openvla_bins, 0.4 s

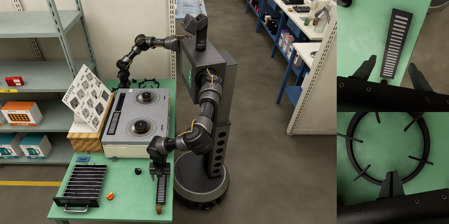R -375 -162 2102, -9 69 71, 58 -55 60, 4. L -42 376 1367, 3 76 65, 100 0 -5, 74. Base. Camera 2120, -4 -76 -65

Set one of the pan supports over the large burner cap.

128 113 115 128 124 124 0 128 136 136 128 128 128 171 128 128 128
